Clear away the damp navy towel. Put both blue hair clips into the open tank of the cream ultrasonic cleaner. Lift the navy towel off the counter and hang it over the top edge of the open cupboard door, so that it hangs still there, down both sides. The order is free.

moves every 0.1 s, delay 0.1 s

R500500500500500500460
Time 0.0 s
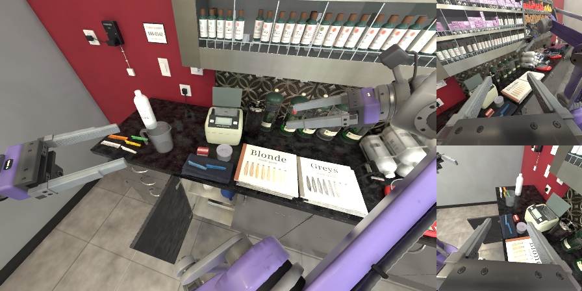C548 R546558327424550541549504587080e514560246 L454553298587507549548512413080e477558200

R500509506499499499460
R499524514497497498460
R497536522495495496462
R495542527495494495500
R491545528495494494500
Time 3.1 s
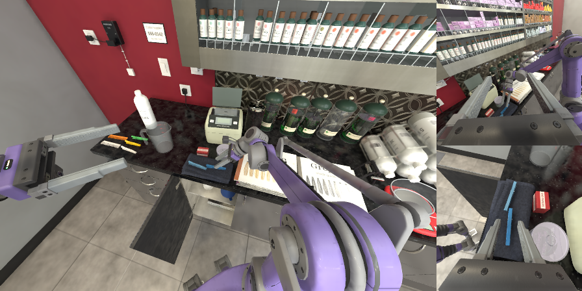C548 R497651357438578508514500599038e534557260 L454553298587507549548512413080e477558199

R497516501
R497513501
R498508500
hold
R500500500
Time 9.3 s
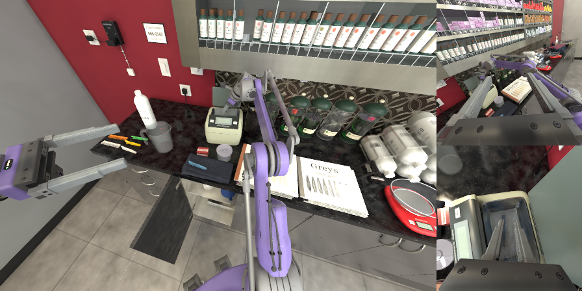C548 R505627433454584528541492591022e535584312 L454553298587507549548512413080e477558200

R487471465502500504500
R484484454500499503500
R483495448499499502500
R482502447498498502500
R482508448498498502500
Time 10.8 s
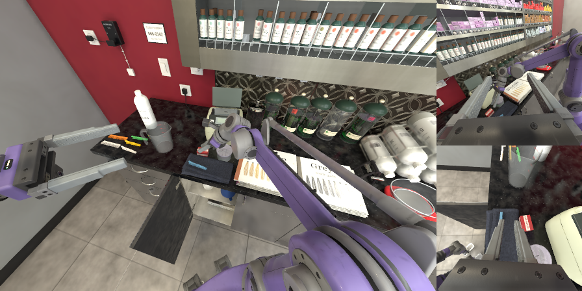C548 R479634363441577525537499593022e536557251 L454553298587507549548512413080e477558200

R492521491499499501500
R495512496
hold
hold
hold
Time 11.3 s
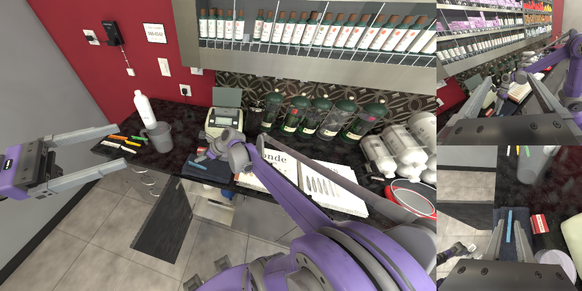C548 R475642358440576523536500593022e537556251 L454553298587507549548512413080e477558199

hold
R498511502500500500516
R495522503
R494525503
R495524503500501500500
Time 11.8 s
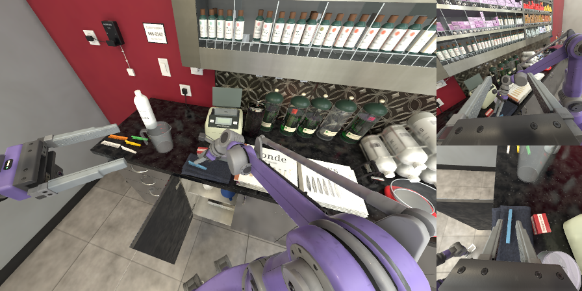C548 R474647359440576523536500593036e536557254 L454553298587507549548512413080e477558200

R495521503
R496518502
R497514502
R498511501
R499506500
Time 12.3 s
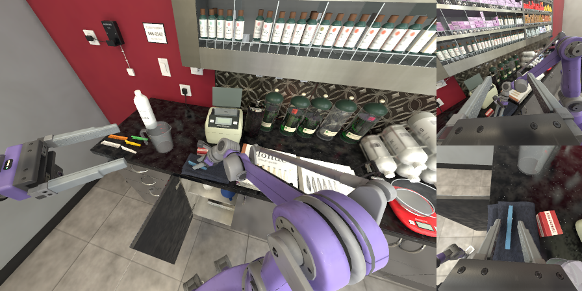C548 R472657360440576524537500593038e534558262 L454553298587507549548512413080e477558200

hold
R500500500
hold
R500500501500500500471
hold
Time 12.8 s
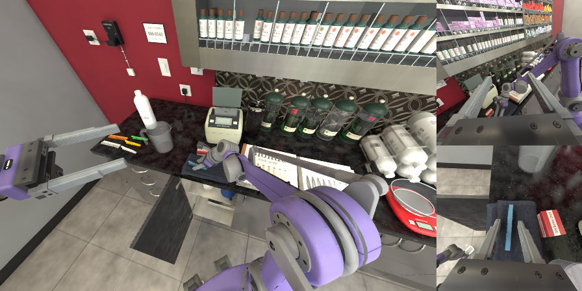C548 R472659360440576523537500593038e533558263 L454553298587507549548512413080e477558200

R500500500
hold
R500500500500500500497
hold
R500498500500500500497
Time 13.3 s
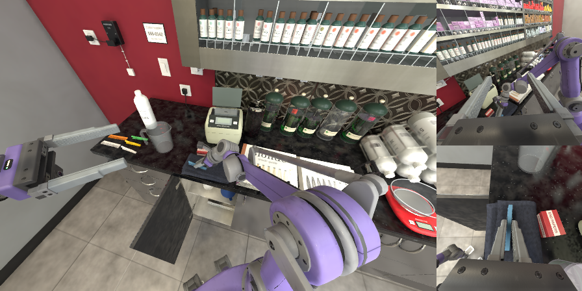C548 R472659360440576524537500593011e533558263 L454553298587507549548512413080e477558200

R501488501
R502476504500501500500
R505465511500502499500
R508458518500503499500
R512457526500503499500
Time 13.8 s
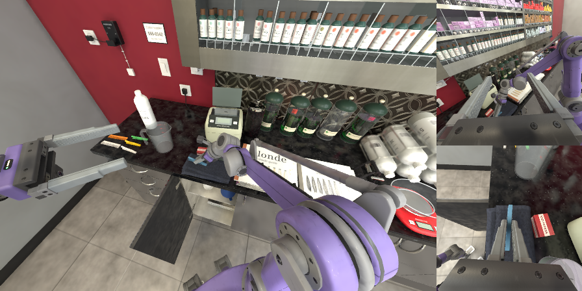C548 R473650363441577524538500593011e535557259 L454553298587507549548512413080e477558200

R514458532500503499500
R516462537500503499500
R518466540500503499500
R520469543501502499500
R520472545501502499500
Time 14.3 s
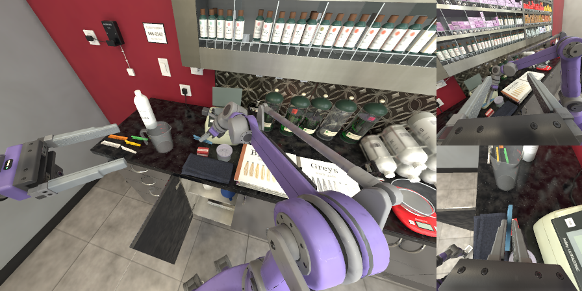C548 R481628380444578527543500590011e534558263 L454553298587507549548512413080e477558200

R521477547500503499500
R521481548500503499500
R522485549501503499500
R523489550501503499500
R523495550500503499500
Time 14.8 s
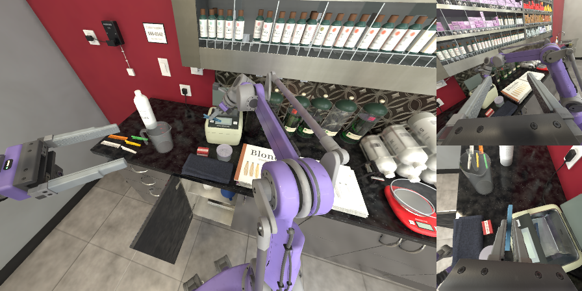C548 R492616405447579529547499588011e533564283 L454553298587507549548512413080e477558200

R521502548500503499500
R519509542501503499500
R516513535501503499500
R512515526
R508515518
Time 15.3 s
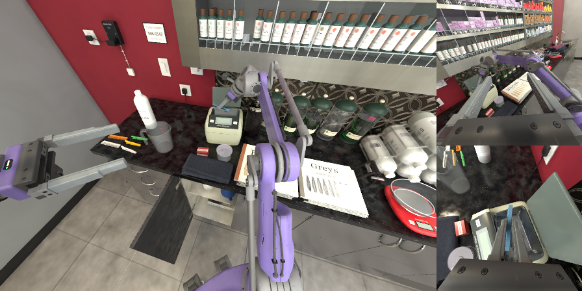C548 R503618429450580532551498586011e535578306 L454553298587507549548512413080e477558199

R504509510500501499500
hold
hold
hold
hold
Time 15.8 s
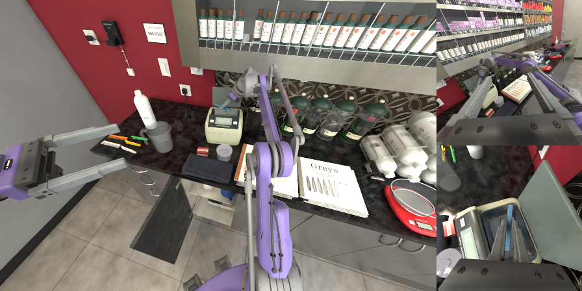C548 R505622434451581533552497585011e536583311 L454553298587507549548512413080e477558200

hold
R500513500498499498500
R500526501495498495500
R500531501494498494500
R500530502494498494500
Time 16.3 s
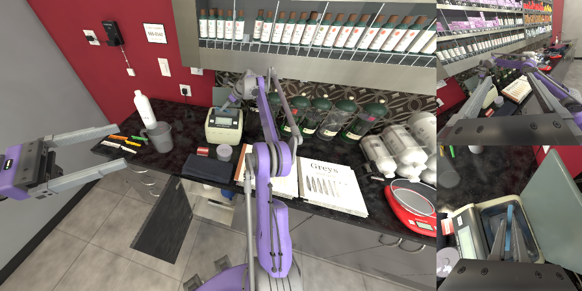C548 R505627435454584529551498586011e536585314 L454553298587507549548512413080e477558200

R500527501495498494500
R500523500495498495500
R500519500496498496500
R500515501497499497500
R500509500498499498500
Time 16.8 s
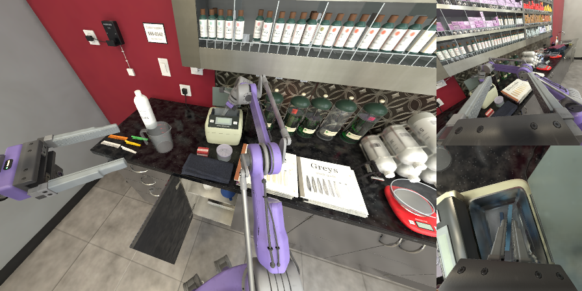C548 R505641435461590520548502588011e534593320 L454553298587507549548512413080e477558200

hold
hold
hold
R500500500500500500511 L503513510497497502490
L507527521494493503500
